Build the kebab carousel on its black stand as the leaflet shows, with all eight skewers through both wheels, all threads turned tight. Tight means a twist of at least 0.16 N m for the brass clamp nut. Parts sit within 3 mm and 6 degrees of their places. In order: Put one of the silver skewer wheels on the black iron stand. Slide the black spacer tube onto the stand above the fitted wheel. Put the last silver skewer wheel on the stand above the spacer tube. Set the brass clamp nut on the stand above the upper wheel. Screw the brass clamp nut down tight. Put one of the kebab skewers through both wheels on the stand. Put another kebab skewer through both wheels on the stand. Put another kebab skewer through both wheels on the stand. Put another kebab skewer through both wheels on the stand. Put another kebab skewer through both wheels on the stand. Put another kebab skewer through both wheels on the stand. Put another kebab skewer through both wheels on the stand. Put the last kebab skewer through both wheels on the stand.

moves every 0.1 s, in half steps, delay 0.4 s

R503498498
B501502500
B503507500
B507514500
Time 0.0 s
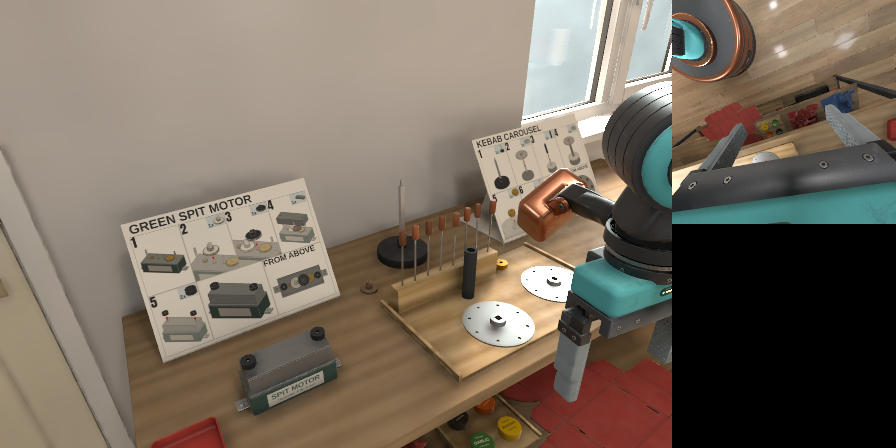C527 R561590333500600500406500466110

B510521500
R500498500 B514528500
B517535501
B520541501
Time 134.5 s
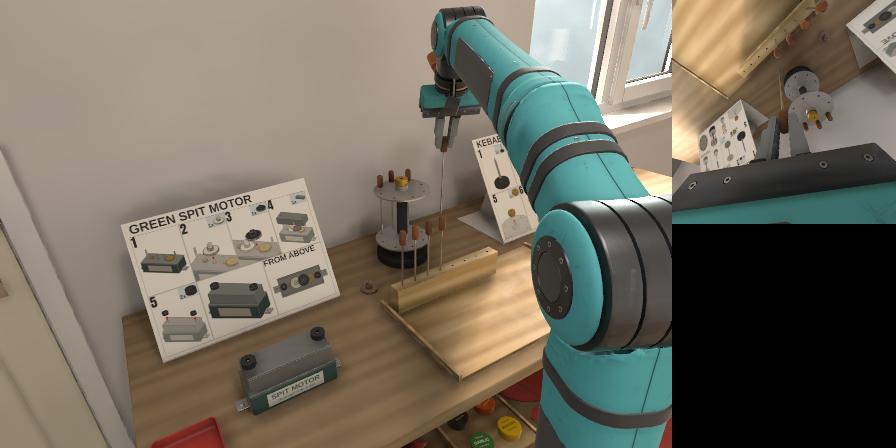C527 R548574480498595530400499497014

R416456581500488500500
R424474571500488500500
R443502552
R460526534500494500500
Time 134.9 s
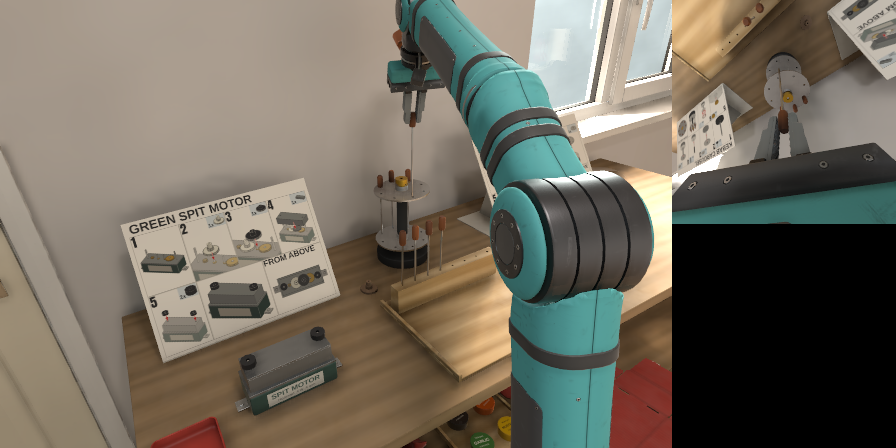C527 R533564495496595530401499489014

R480534517
R490530506
R496518500
R499510498
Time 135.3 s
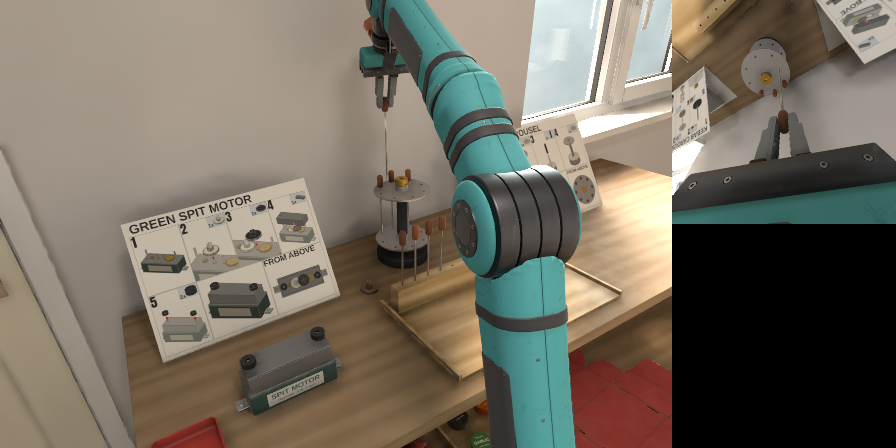C527 R520559507495595530402500483014

hold
hold
hold
hold
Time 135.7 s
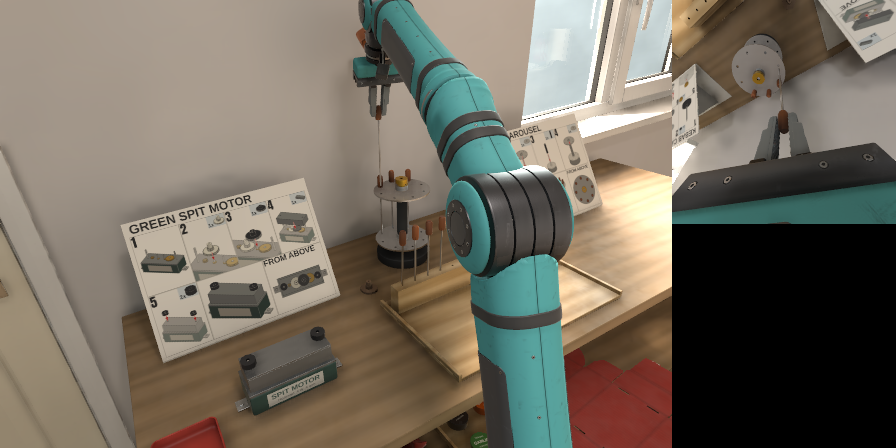C527 R517564510494595530402500482014

R500508496
R500518496
R500526496
R500526496
R500520496
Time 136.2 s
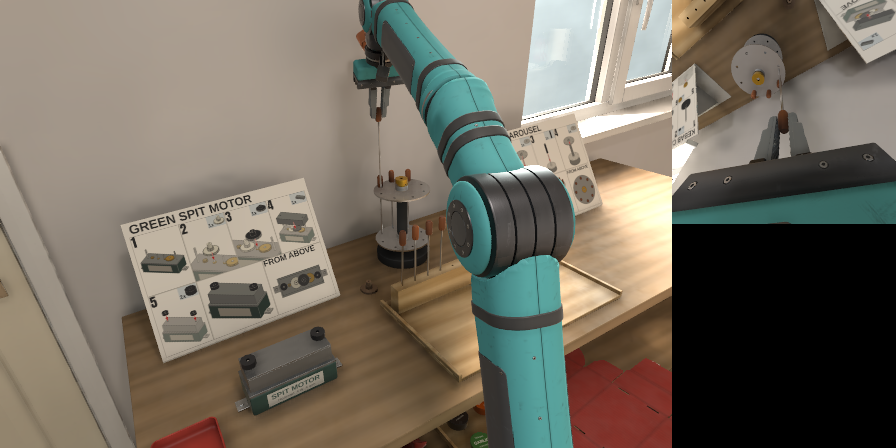C527 R518565510494595530402500482014

R501512497
hold
hold
hold
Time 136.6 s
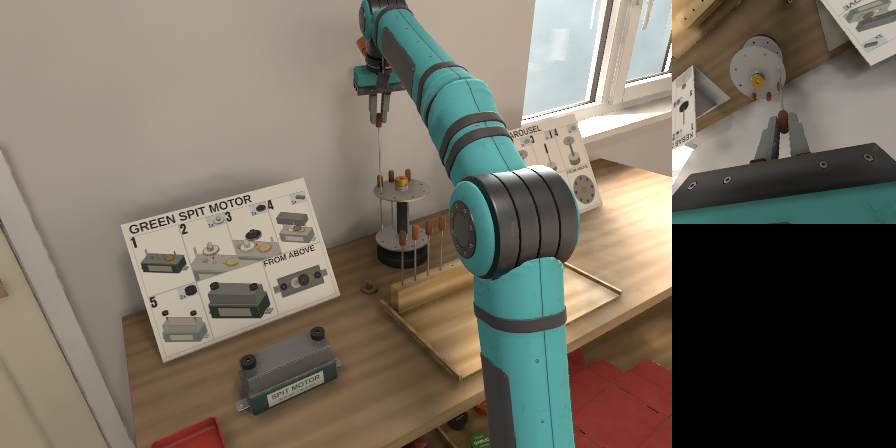C527 R518569510494595530402500482014

hold
R498516497
R498536497
R499570498
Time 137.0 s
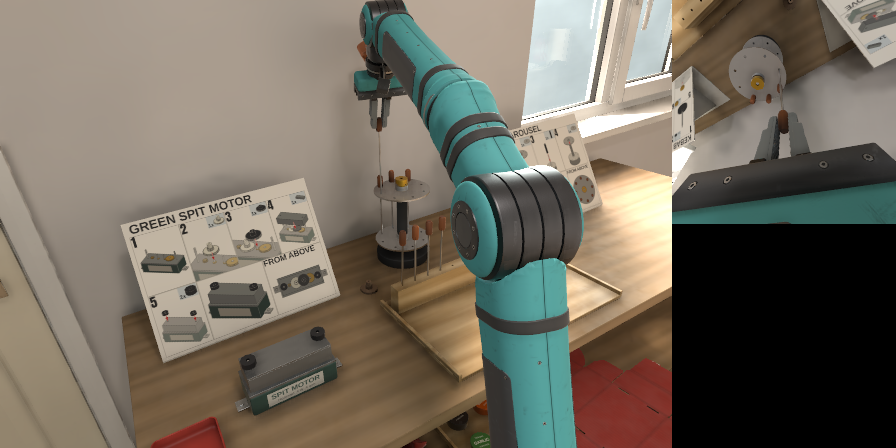C527 R518571510494595530402500482014

R499596498
R501616497
R500620496502500499500
R501610497
R499592498
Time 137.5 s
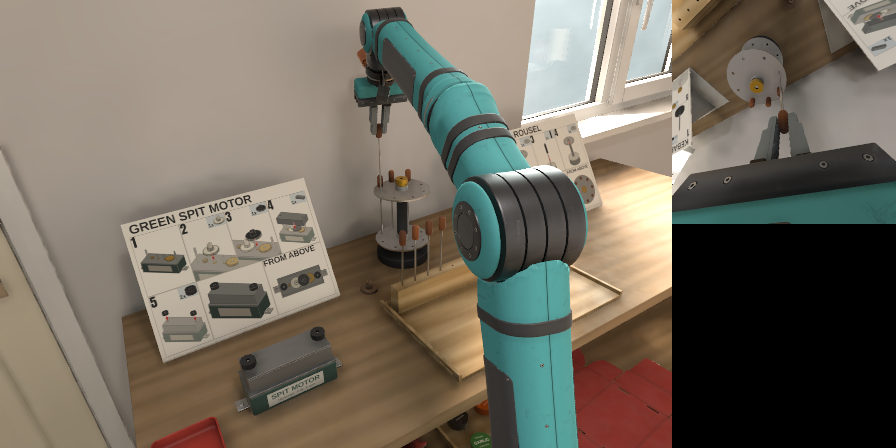C527 R517576510494595530402500482014

R499570498
R498556497
R500546496
R501540497
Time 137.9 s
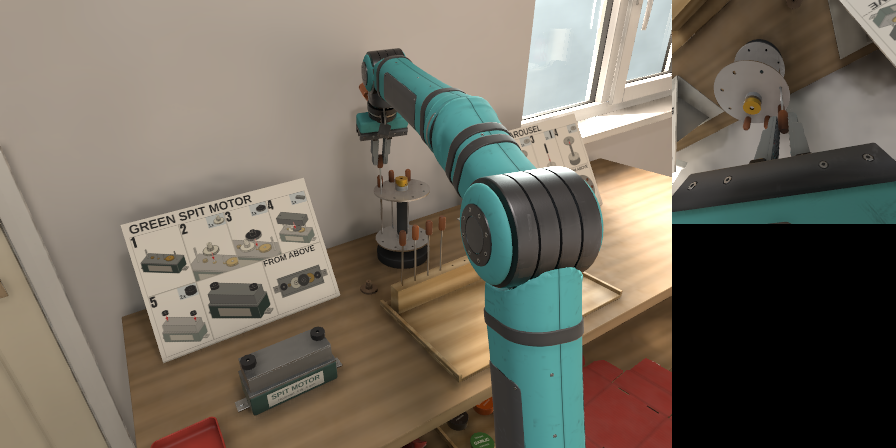C527 R517596510495595530402500482014

R501528497
R499518498
hold
hold
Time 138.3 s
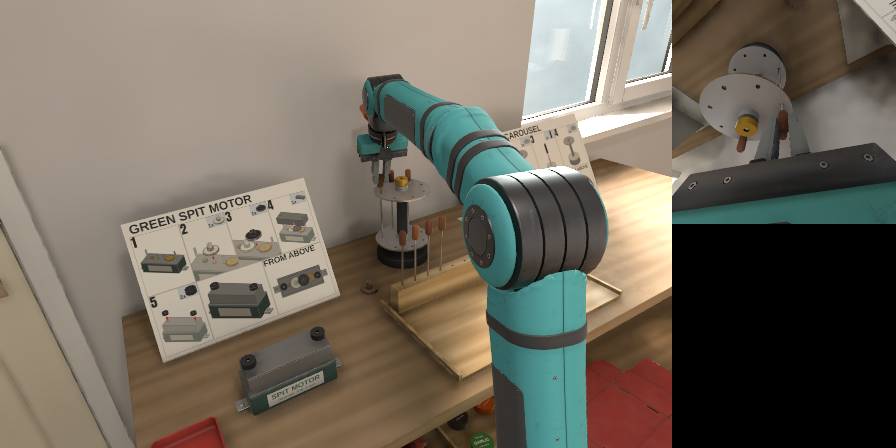C527 R517606510495595530402500482014

hold
R501498497501500502513
hold
hold
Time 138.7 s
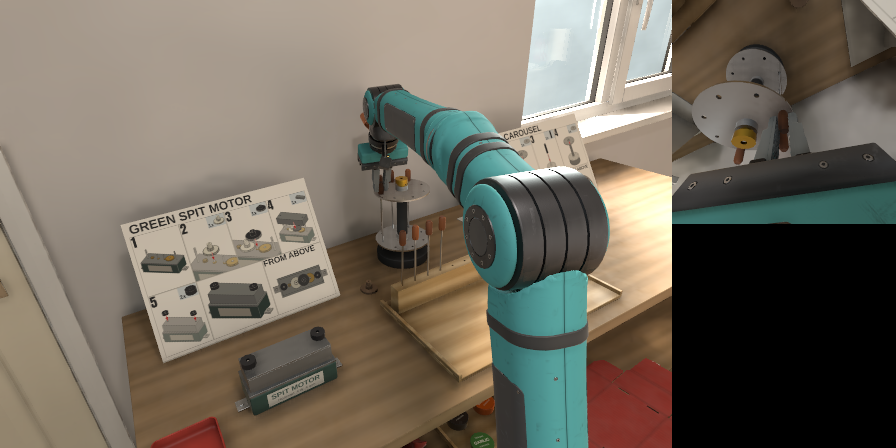C527 R517611510495595530402500482014

R499496498500500500500
R499494498
R501484494
R503468486
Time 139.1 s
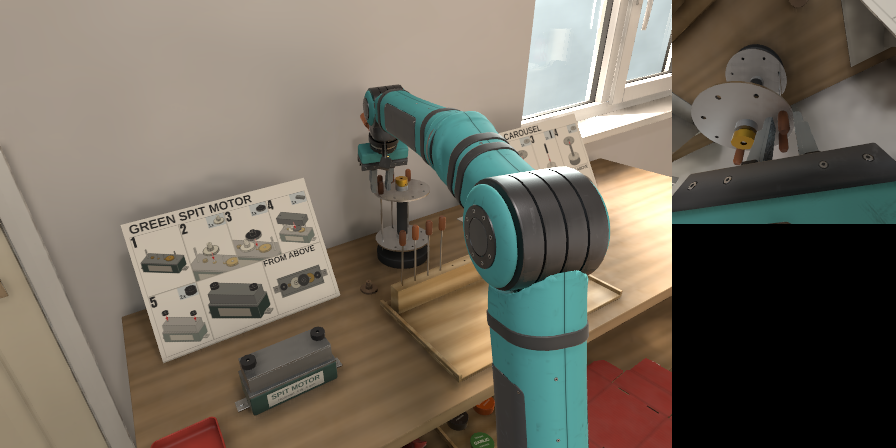C527 R517611510494595530402500482027

R512448469500502500500
R522438449500506500500
R541446425500512500500
R557462406499518498500
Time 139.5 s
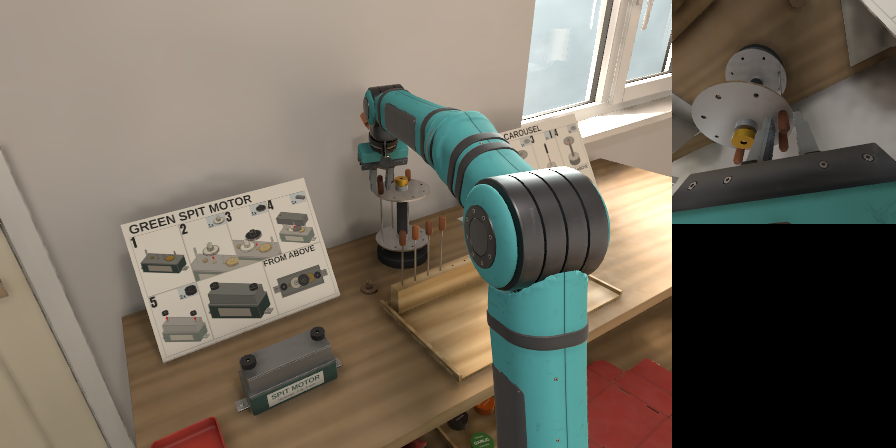C527 R517611510494595530402500482027

R568478394497522499500
R572488389497524499500
R573492386497524499500
R573496386497524499500
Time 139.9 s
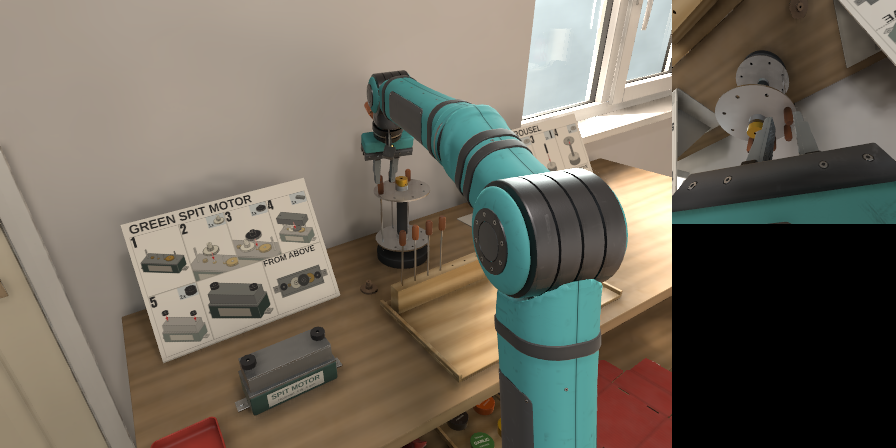C527 R520604505495595530401500483027

R572500389497522499500
R568508397497522499500
R558520419497518499500
R543530445498514501500
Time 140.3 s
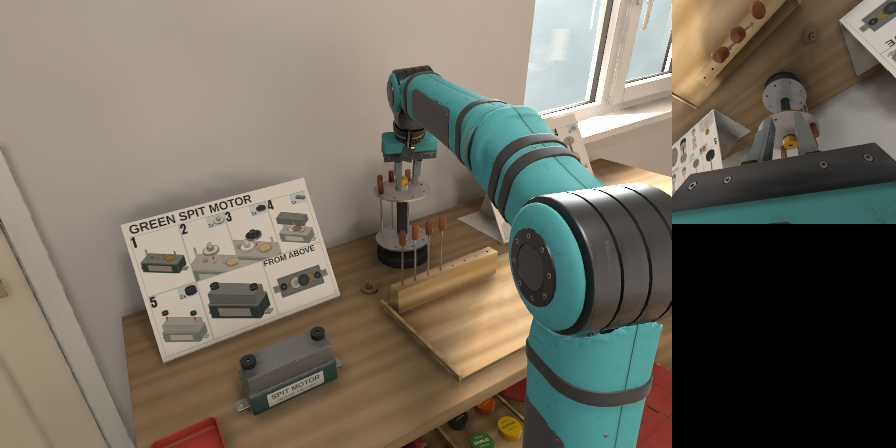C527 R532600485499595530400500497027

R525530472
R511524488
R504512495
R501506497
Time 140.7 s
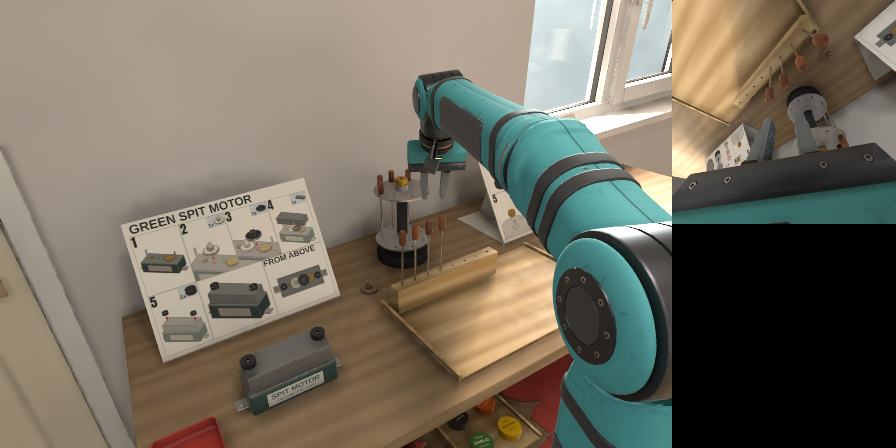C527 R544601468502596529401499510027

hold
hold
hold
R501510502
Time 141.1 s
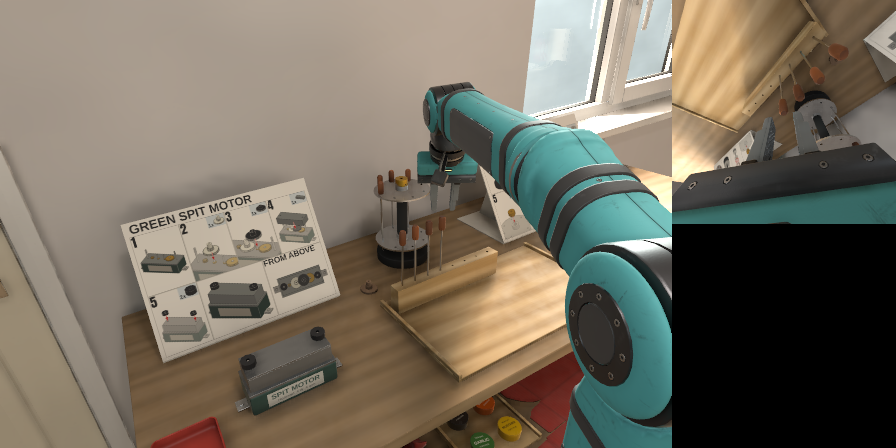C527 R547606465503596528401499513027

R501524506
R502542511
R503552512502500499500
R502548511
R503536508
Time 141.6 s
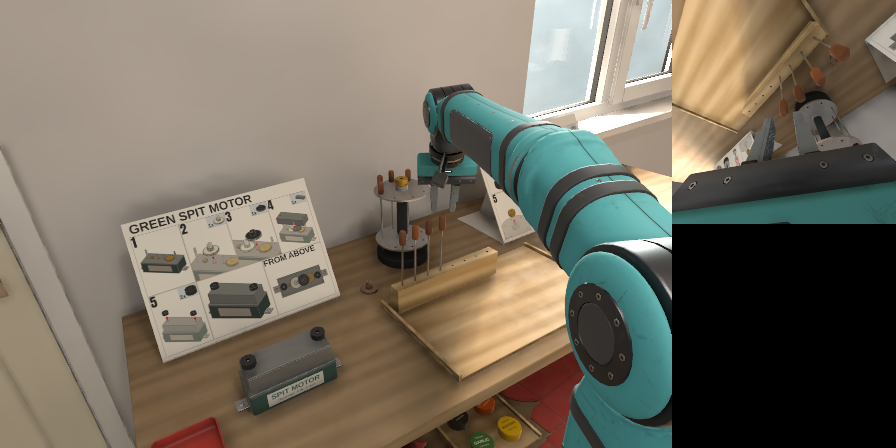C527 R547606465503596528401499513027

R500520504
R501510502
hold
hold
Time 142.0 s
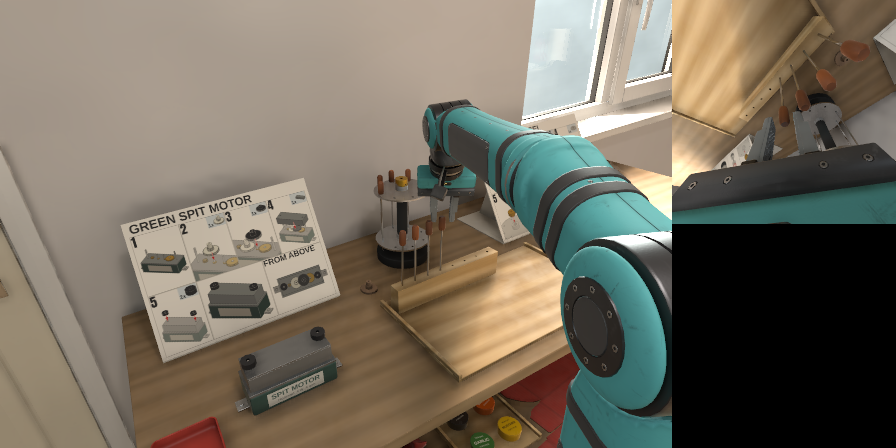C527 R548614468503596528401499513027

R499498498500500500473
hold
hold
hold
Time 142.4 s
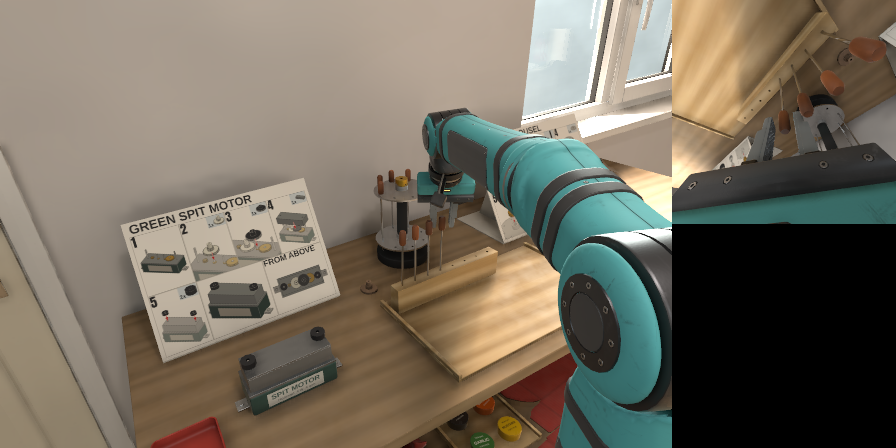C527 R548617468503596529401500513027

hold
hold
R501480497
R502460499
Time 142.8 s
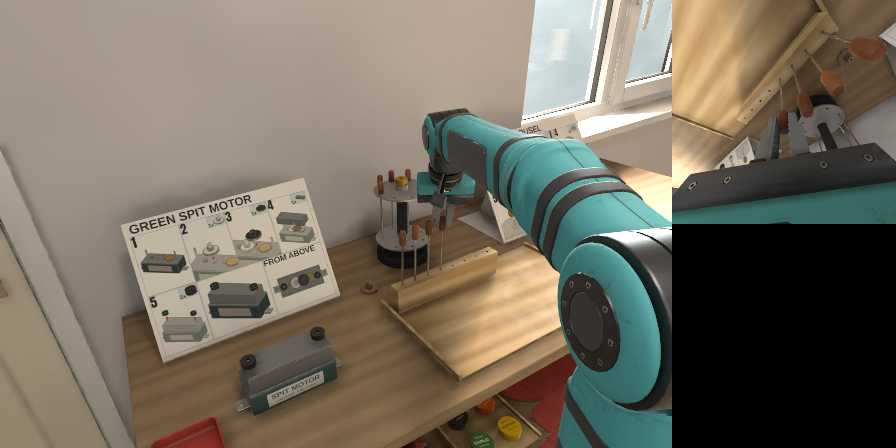C527 R548617469503596528401500513014

R502426499
R500400500
R500374500
R499362503
R500358512
R500360526500498500500
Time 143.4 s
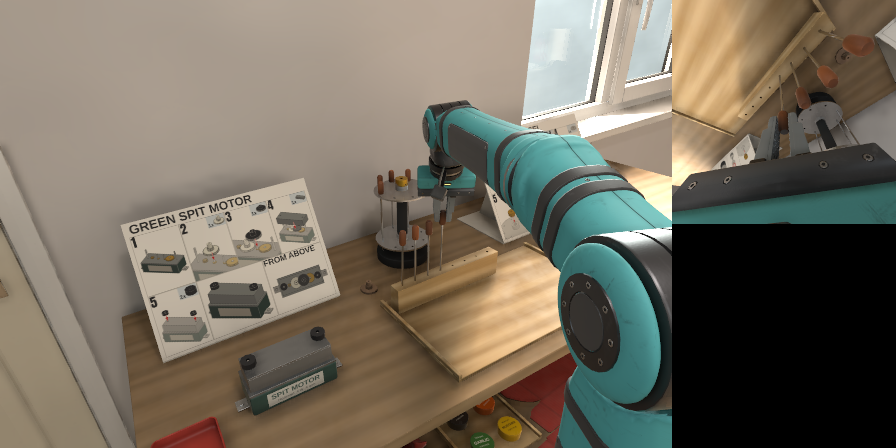C527 R548612469503596528401499513014

R498370550499494498500
R497384575500492500500
R494408600502490499500
R493428617502488499500
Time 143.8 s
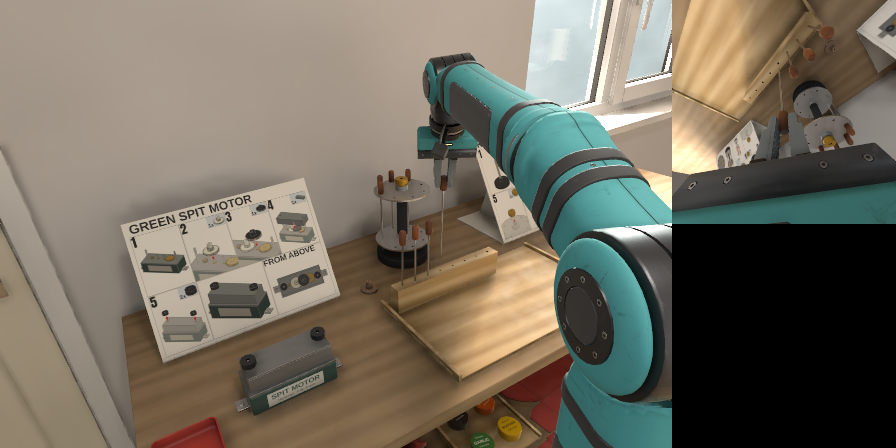C527 R548591469503596529401499513014

R492448630502488499500
R491460637502486499500
R491468637502486499500
R491472633502486499500
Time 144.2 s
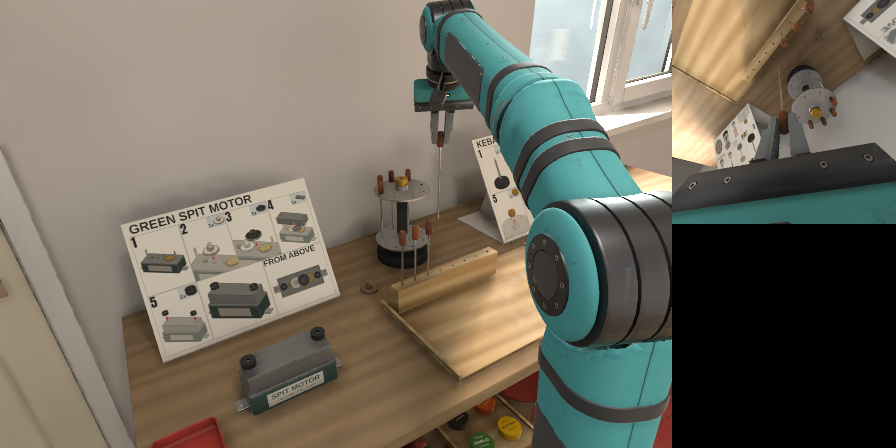C527 R547571480503596528400500509014

R493486613503488501500
R494502589503492501500
R496514554
R497518525
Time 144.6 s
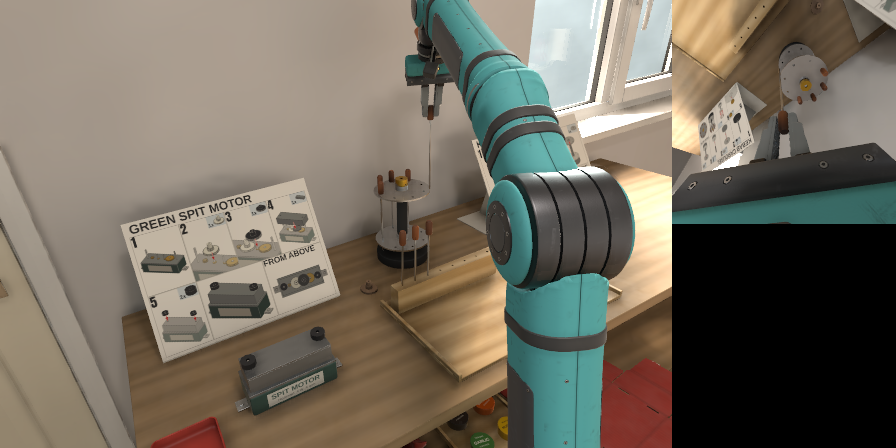C527 R546563502501596529400501502014

R497514507
R497510499
hold
hold
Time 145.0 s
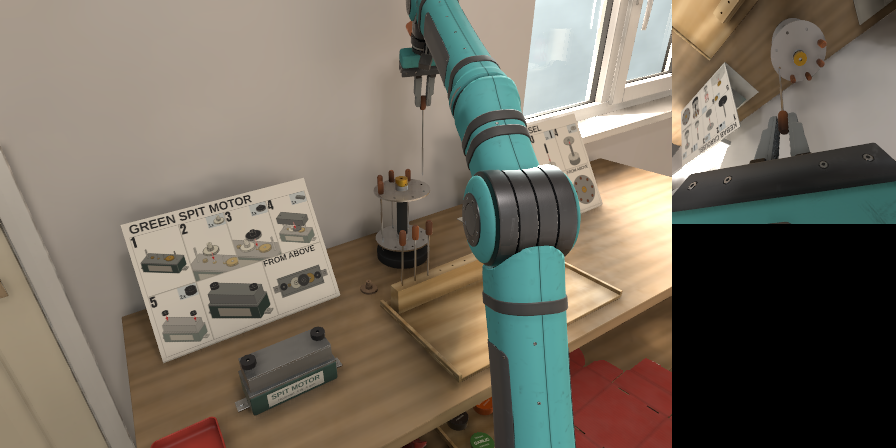C527 R545563519499596530400500496014

R499498498
hold
hold
R500508496500498500500
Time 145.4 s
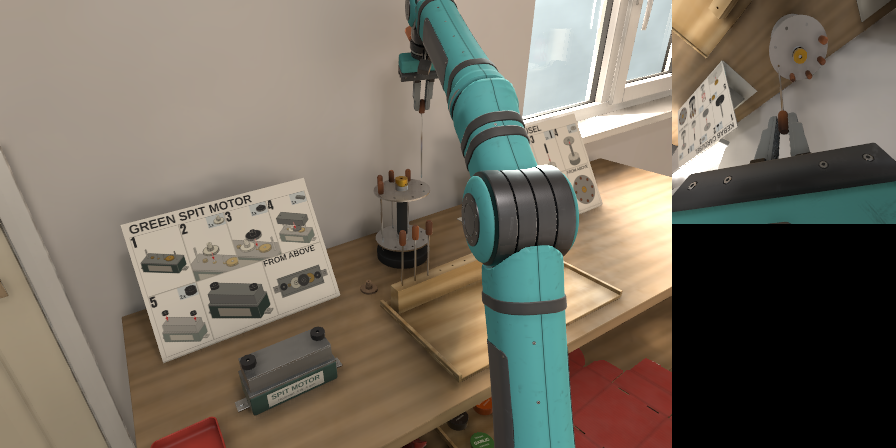C527 R545565520499595530400500496014

R500518496
R500526496
R500524496
R498520497
R498512497
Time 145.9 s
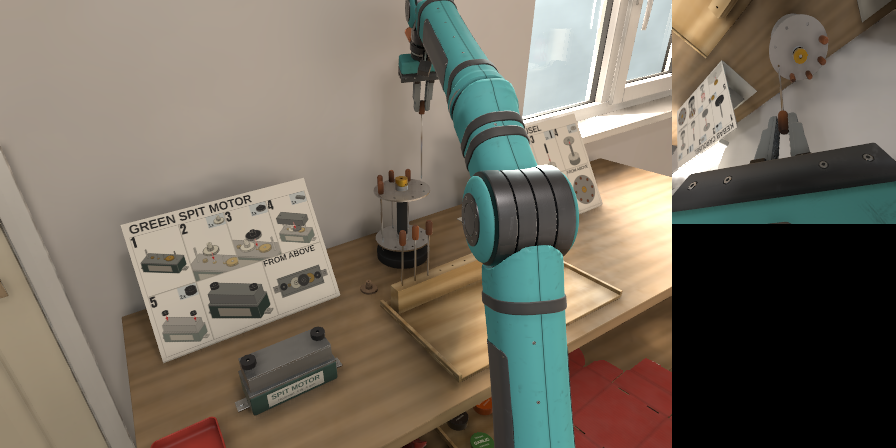C527 R545566520499595530400500496014

hold
hold
hold
R499512498
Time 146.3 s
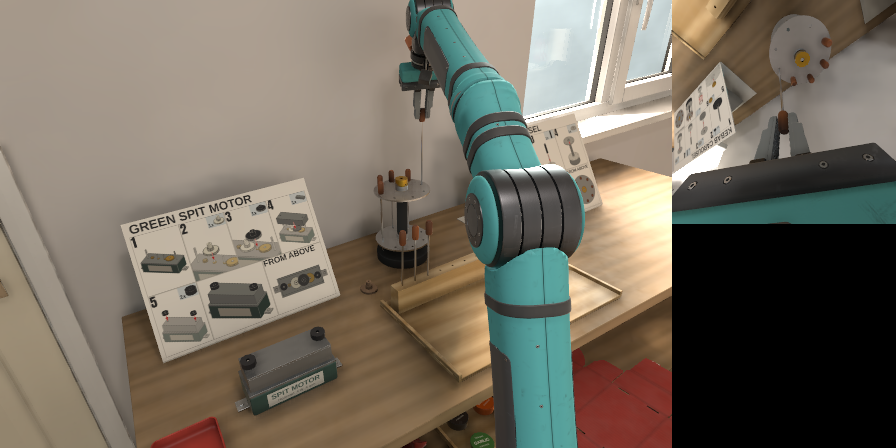C527 R545570520499595530400500495014

R499528498
R501556497
R500576496
R500596496
R500604496
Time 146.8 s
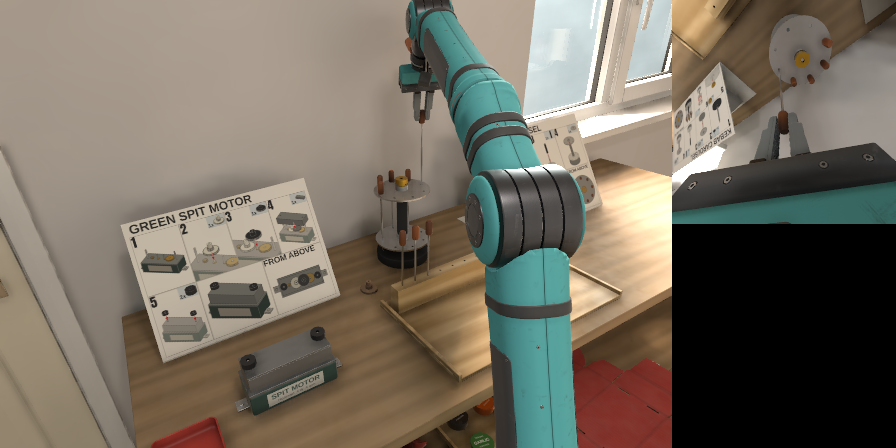C527 R545571520499595530400500495014

R498606497
R498598497
R498578497
R500562496
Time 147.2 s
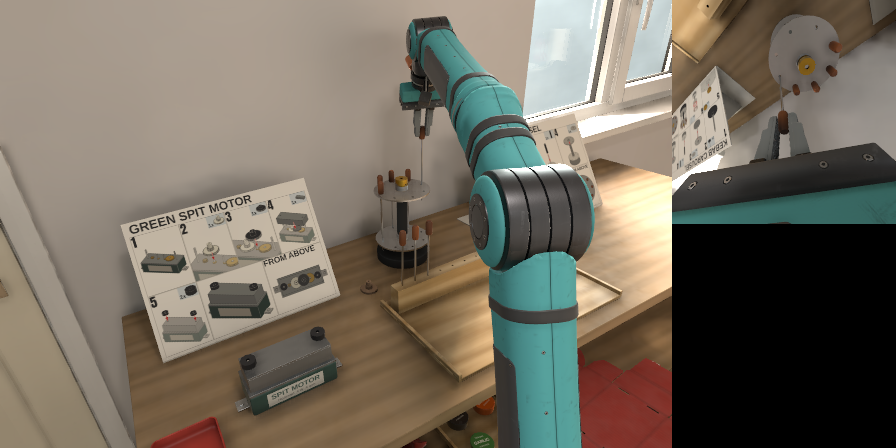C527 R545583520499595530400500495014

R500550496
R500544496
R498536497
R499530498
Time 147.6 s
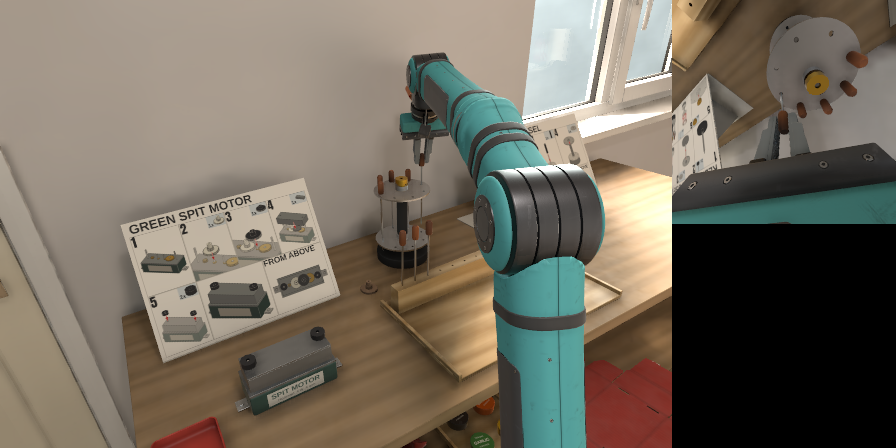C527 R545600520499595530400500495014

R499520498
hold
hold
R498498497
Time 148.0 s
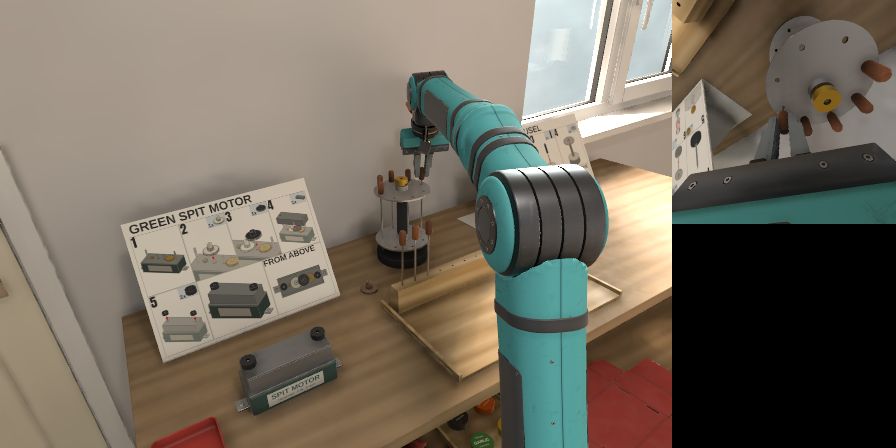C527 R545609520499595530400500495014

hold
hold
hold
R499498498500500500513
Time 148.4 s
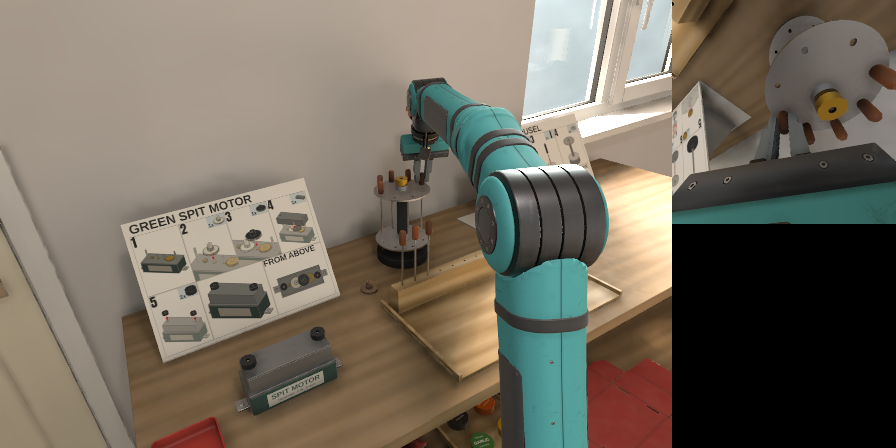C527 R545611520499595530400500495014

hold
hold
hold
R500494496
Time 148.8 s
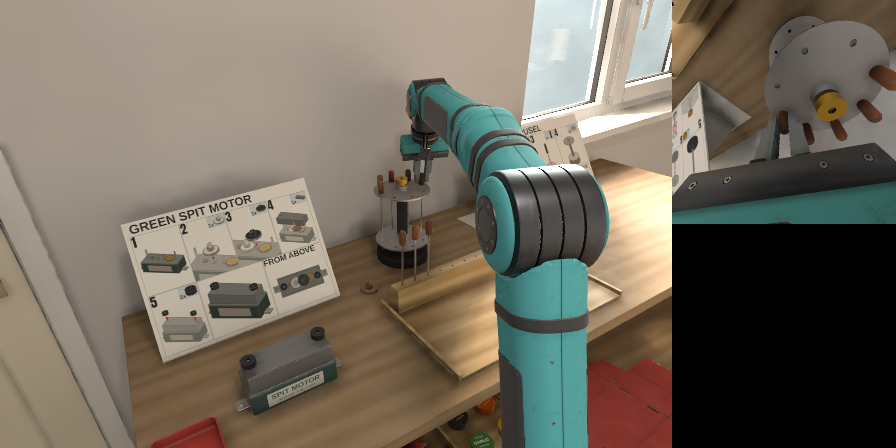C527 R545612520499595530400500495014

R499480491
R499464484
R497446462503498501500
R496436437500494500500
